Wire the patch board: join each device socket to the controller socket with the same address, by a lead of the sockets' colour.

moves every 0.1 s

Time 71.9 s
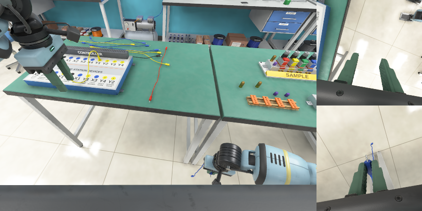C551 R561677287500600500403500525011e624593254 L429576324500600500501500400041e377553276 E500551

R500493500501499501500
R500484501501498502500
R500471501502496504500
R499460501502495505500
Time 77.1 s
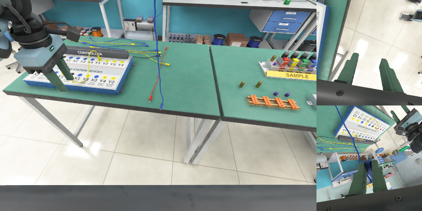C551 R504513331432559543434476429011e599530293 L429575324500600500501500400041e377552276 E500551

hold
hold
hold
hold
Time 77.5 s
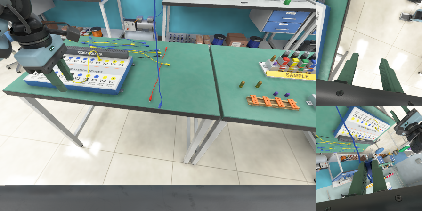C551 R504513331432560543434476429011e599530293 L429575324500600500501500400041e377552276 E500551

hold
hold
hold
hold
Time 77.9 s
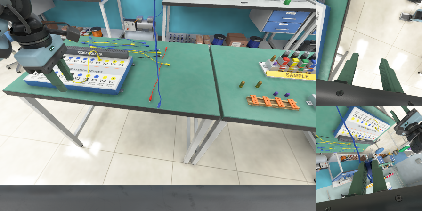C551 R504513331432560543434476429011e599530293 L429575324500600500501500400041e377552276 E500551

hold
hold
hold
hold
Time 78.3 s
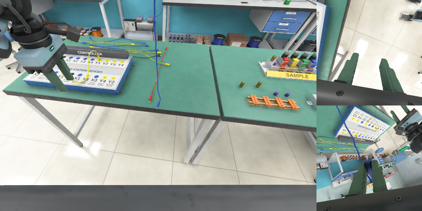C551 R504513331432560543434476429011e599530293 L429575324500600500501500400041e377552276 E500551

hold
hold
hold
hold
